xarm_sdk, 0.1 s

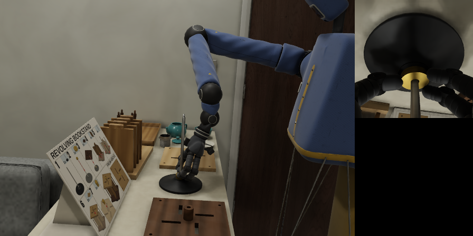R 621 179 39, 38 19 -90, -37 93 4, 31, tips 0 -28 159, 15 28 159, -15 24 161. Base. Camera 460 1403 581, 14 -96 -24, -99 -16 4
arm.set_servo_cartesian([621.3, 178.8, 39.0, 177.4, 25.1, -159.2])
arm.set_gripper_position(174)
arm.move_thumb(0.0, -27.8, 159.0)
arm.move_index(15.2, 27.8, 158.7)
arm.move_middle(-15.2, 24.0, 161.2)
base.move(0.0, 0.0, 0.0)

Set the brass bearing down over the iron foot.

arm.set_servo_cartesian([621.0, 179.6, 39.1, 177.5, 25.0, -159.2])
arm.set_gripper_position(93)
arm.move_thumb(0.0, -28.8, 159.0)
arm.move_index(15.2, 26.8, 158.7)
arm.move_middle(-15.2, 23.0, 161.2)
